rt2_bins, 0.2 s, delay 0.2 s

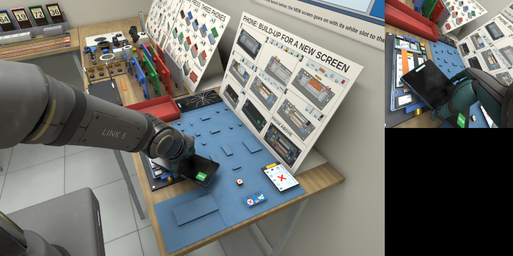R 412 148 45, 0 0 -100, 80 60 -1, 50, tips 13 -3 105, 13 83 106, 5 37 53. Base. Camera 302 -228 508, 26 70 -66, 92 -38 -5

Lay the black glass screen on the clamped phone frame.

0 126 133 128 127 129 118 143 128 128 128 128 128 128 128 128 128 128 128 128
